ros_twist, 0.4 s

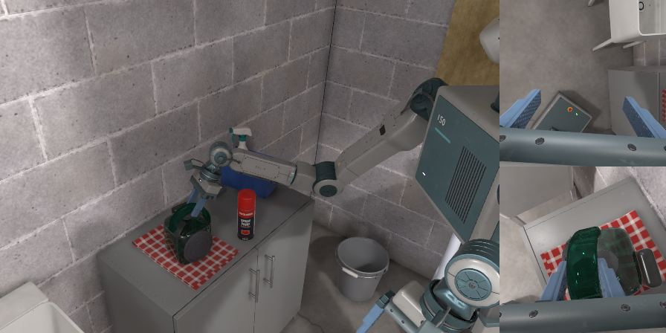R 744 -349 219, 46 20 -87, 41 -91 0, 37. L 415 384 487, 31 -5 -95, 54 -81 22, 110. Camera 689 735 1074, -10 -84 -54, -99 10 3

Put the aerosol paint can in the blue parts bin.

right_twist: {linear: {x: 0.001, y: -0.001, z: -0.002}, angular: {x: 0.00, y: 0.00, z: 0.00}}
right_gripper: {position: 0.080}
left_twist: {linear: {x: -0.001, y: 0.000, z: 0.000}, angular: {x: 0.00, y: 0.00, z: 0.00}}
left_gripper: {position: 0.110}
